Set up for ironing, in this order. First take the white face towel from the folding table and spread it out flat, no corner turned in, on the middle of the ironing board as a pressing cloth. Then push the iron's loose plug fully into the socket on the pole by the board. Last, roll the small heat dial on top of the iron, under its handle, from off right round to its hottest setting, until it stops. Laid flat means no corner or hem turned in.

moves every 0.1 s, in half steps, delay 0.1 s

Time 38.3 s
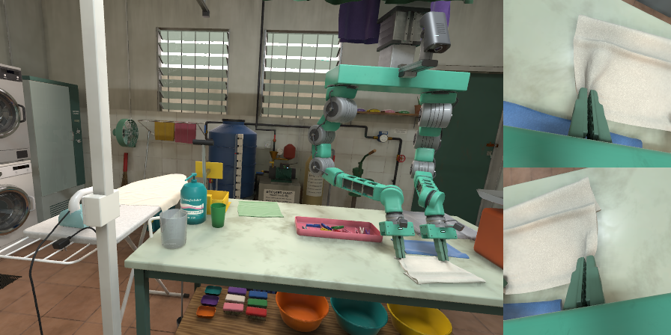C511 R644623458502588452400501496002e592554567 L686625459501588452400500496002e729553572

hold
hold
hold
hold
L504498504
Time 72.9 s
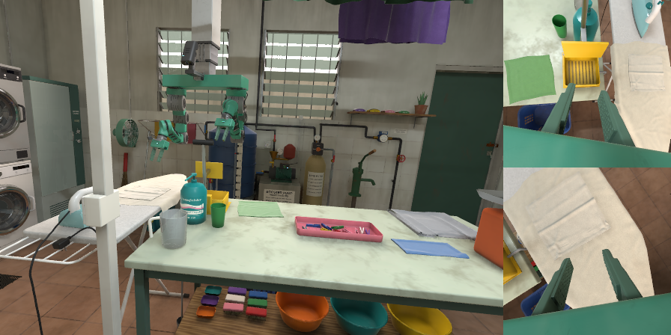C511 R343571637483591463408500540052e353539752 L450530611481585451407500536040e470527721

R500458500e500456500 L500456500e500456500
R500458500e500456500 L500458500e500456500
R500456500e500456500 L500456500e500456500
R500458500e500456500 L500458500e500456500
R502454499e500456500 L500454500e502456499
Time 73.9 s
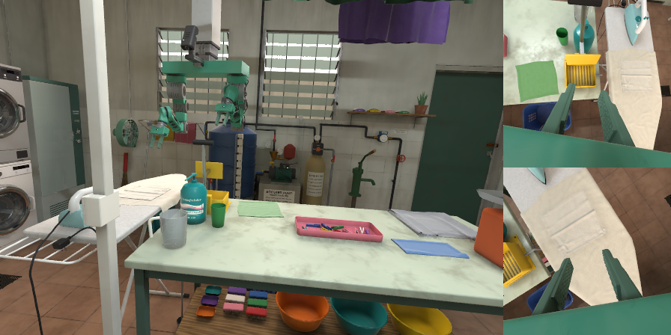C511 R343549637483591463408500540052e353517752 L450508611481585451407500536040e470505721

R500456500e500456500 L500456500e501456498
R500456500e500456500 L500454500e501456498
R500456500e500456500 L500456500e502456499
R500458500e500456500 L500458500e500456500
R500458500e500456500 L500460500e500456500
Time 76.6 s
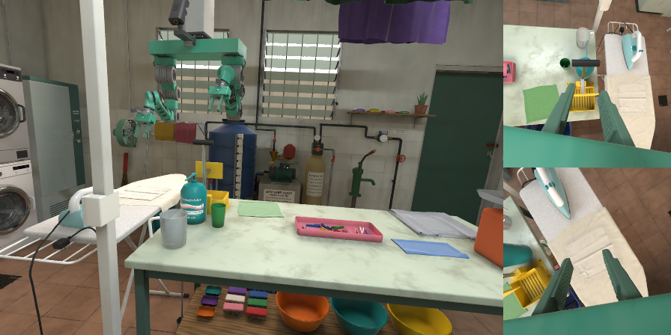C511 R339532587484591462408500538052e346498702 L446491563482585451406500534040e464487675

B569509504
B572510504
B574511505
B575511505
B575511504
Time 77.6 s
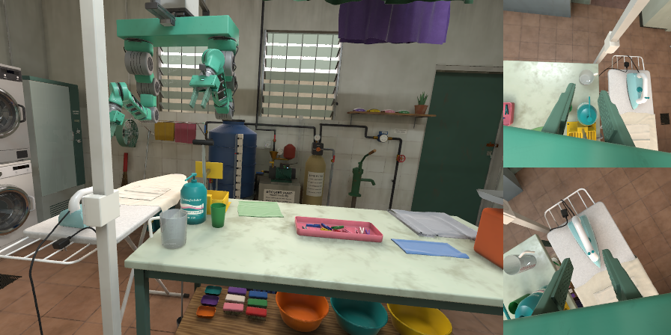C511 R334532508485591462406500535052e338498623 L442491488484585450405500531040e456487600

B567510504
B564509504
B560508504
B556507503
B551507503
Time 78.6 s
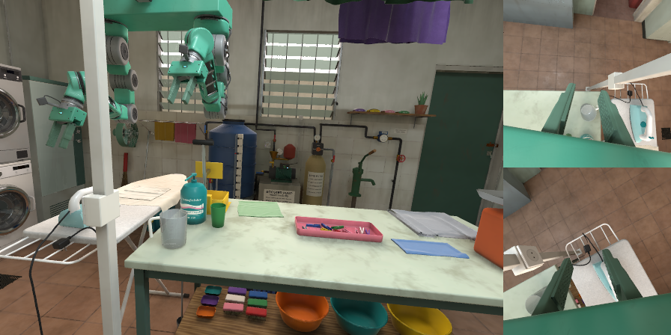C511 R332532453486591462406500533052e333498571 L440491435485585450404500529040e453487549

B517502501
B511501500
hold
hold
hold
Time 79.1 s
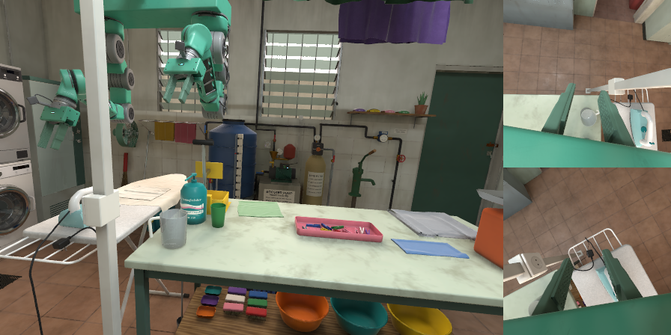C511 R332532447486591462406500533052e333498562 L440491429485585450404500529040e452487542

hold
hold
R502524500504498497500
R504552499507498495500
R508582500513496491500
R510596500514496489500
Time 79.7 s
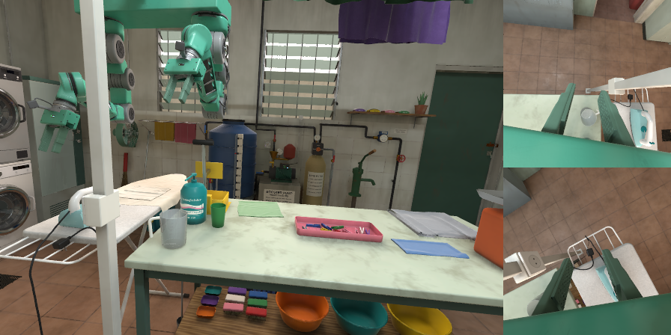C511 R332537447488592464405501532052e333499562 L440491430485585450404500529040e452487542

R510608500514494487500
R510608500514494487500
R511608502514494487500
R510606500514494487500
R511608502516494489500
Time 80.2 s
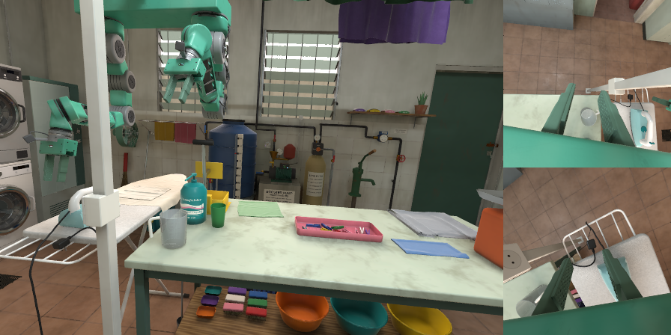C511 R334563447499597475404507529052e335502557 L440491429485585450404500528040e452487542

R510608500516494489500
R510604500514494489500
R508598500514494487500
R508578500510496490500
R506556499507498493500
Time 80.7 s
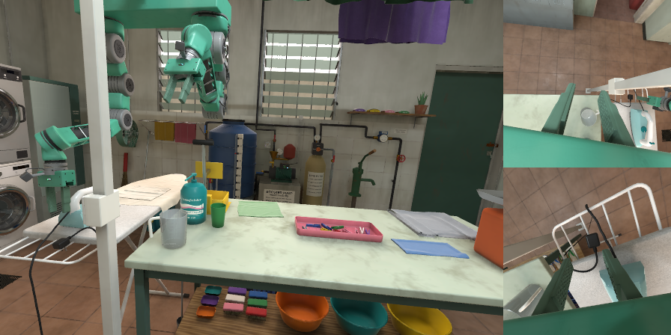C511 R337590447510599489404513525052e336506546 L440491430485585450404500528040e452487542

R504532501
R500512502502500500500
hold
hold
hold
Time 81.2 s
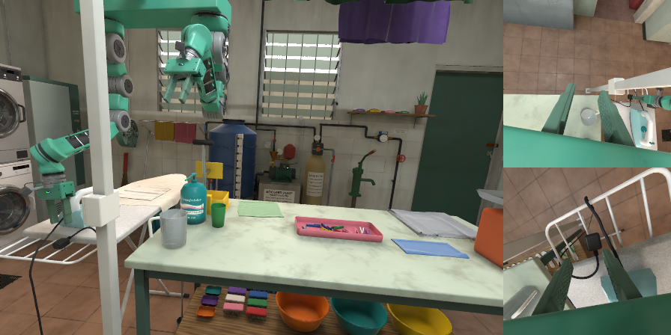C511 R338597447514599493404515524052e336508542 L440491429485585450404500529040e452487542

R502522498
R504544497
R508556498
R506552497
R498546498
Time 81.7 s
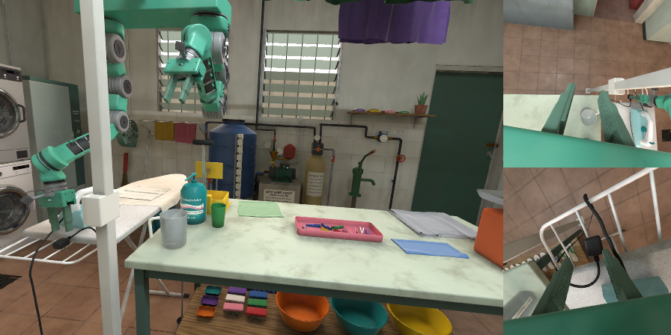C511 R339606447514599493404515525052e336508540 L440491429485585450404500528040e452487542

R488538500
R486530503
R488530502
R494532499
R500532498
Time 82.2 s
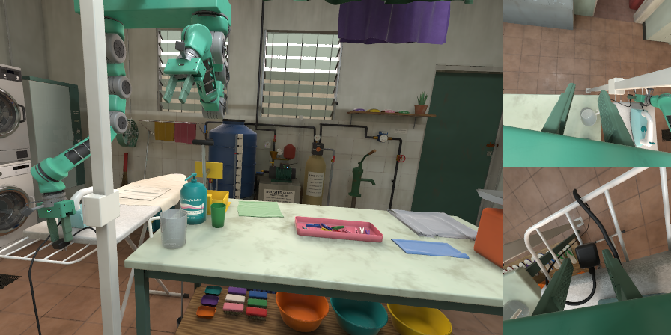C511 R336615447513599493404515525051e336509535 L440491430485585450404500529040e452487542

R502522498
hold
hold
R500500500
hold
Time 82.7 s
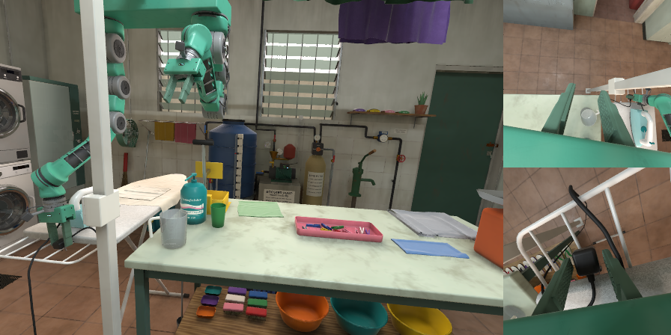C511 R337618447513599493404515525051e335510534 L440491429485585450404500529040e452487542

R500502500500500500460
R500504500500500500460
R500504500500500498460
hold
hold
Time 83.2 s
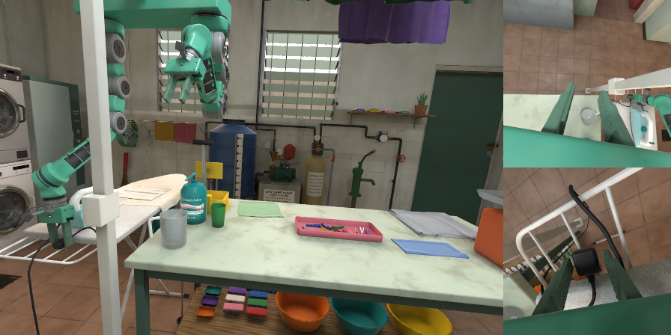C511 R337618447513599492404515525050e335510534 L440491429485585450404500529040e452487542

R500502500500500500460
R500500500500500500460
hold
hold
hold
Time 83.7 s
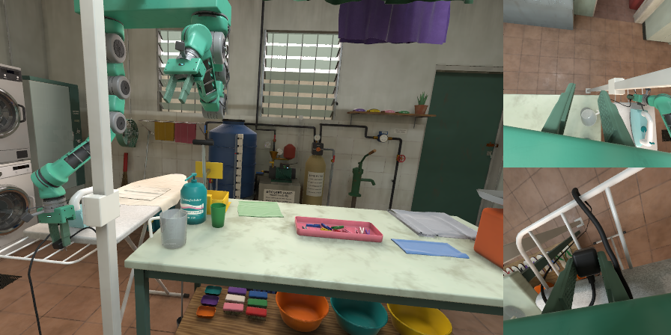C511 R337619447514599492404515525035e335510534 L440491429485585450404500529040e452487542

hold
hold
hold
hold
hold
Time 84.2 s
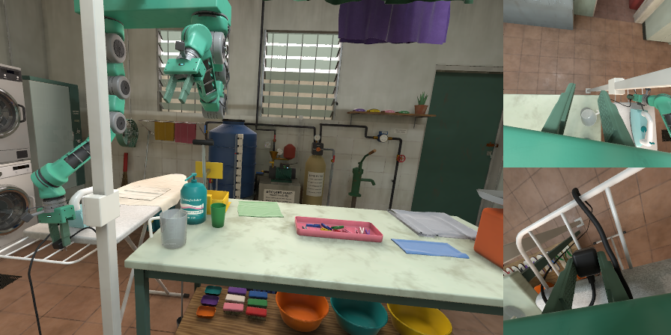C511 R337619447514599492404515525035e335510534 L440491429485585450404500529040e452487542

hold
hold
hold
hold
hold
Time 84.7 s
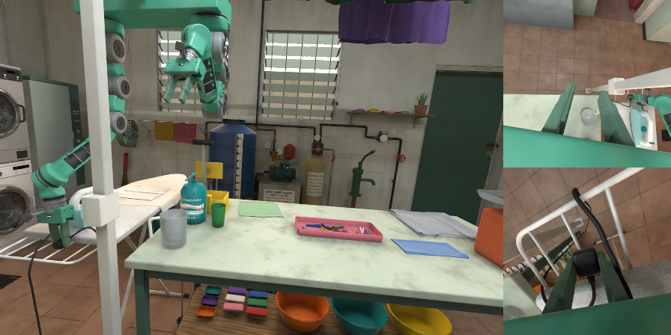C511 R337619447514599492404515525035e335510534 L440491429485585450404500529040e452487542

hold
hold
hold
hold
hold
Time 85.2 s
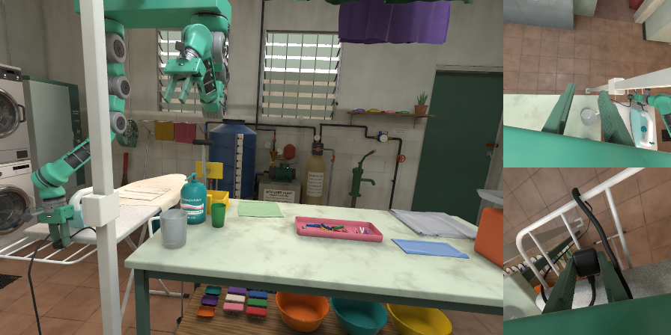C511 R337619447514599492404515525035e335510534 L440491429485585450404500529040e452487542

hold
hold
hold
hold
hold
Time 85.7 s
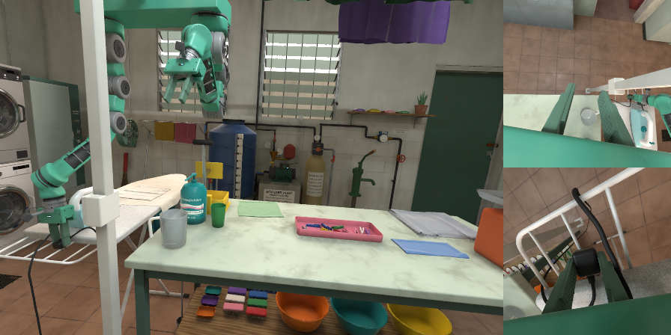C511 R337619447514599492404515525035e335510534 L440491429485585450404500529040e452487542

hold
R498480498
R495458497
R495430495505504495500
R500414498510510488500
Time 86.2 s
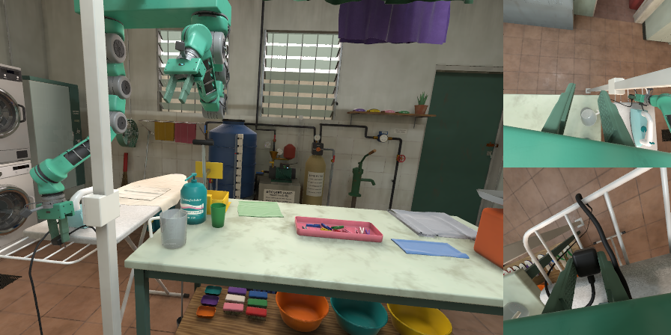C511 R336613446514599492404515525035e336509535 L440491429485585450404500529040e452487542

R506398497515516481500
R512400500520520478500
R514414497524522475500
R515436493523524473500
R515456493523524471500
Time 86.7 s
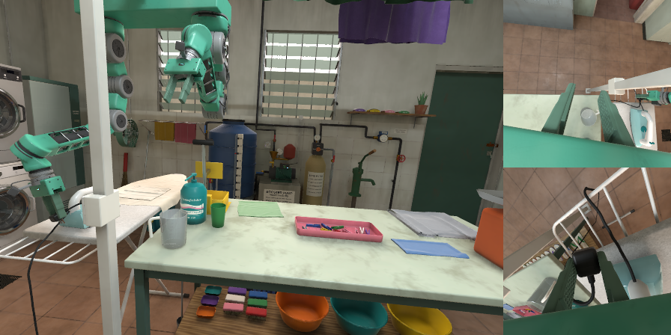C511 R339590446532595504415527545035e335507534 L440491429485585450404500529040e452487542

R515466491523524473500
R514472489523522473500
R516476487523524473500
R514480487521524473500
R514482487521524473500
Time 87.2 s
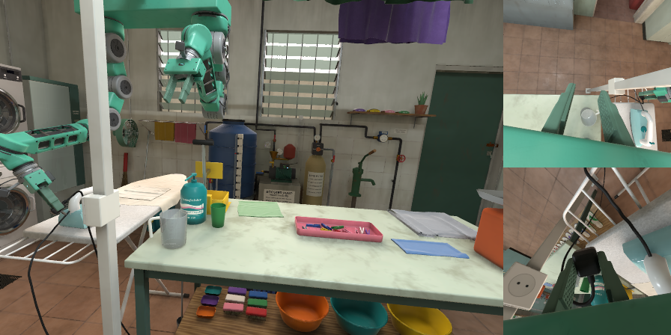C511 R342583443555583512433534567035e333506523 L440491429485585450404500529040e452487542

R514486487521522473500
R513486483523522473500
R513486483523524473500
R513484483521524473500
R513486485522524475500
